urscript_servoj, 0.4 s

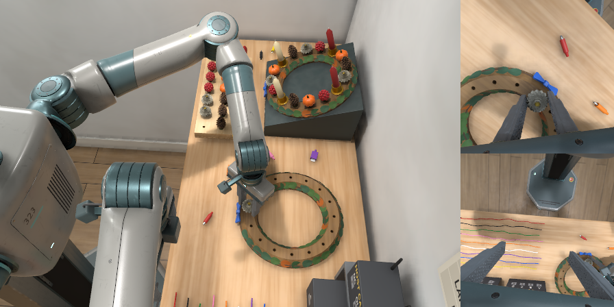R joints 114 30 -73 120 -57 103 -83, 412 -102 378, 0 0 -100, 0 100 0, 128. L joints 98 40 -111 114 -91 73 -54, 550 194 59, 0 0 -100, -80 60 0, 42. Torso joints 746. Base. Camera 578 -341 1091, -9 57 -82, 99 14 -1
servoj([1.9880, 0.5255, -1.2767, 2.0972, -0.9932, 1.7947, -1.4492]) # right
rq_move(0) # right
servoj([1.7133, 0.6944, -1.9408, 1.9811, -1.5881, 1.2720, -0.9496]) # left
rq_move(172) # left
set_torso([0.746])
set_base([0.000, 0.000, 0.0000])

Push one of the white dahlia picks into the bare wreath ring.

servoj([1.9887, 0.5251, -1.2763, 2.0950, -0.9925, 1.7959, -1.4503]) # right
servoj([1.6988, 0.6847, -1.9657, 1.9680, -1.6028, 1.2455, -0.9504]) # left
rq_move(183) # left
set_torso([0.745])
set_base([0.000, 0.000, 0.0003])
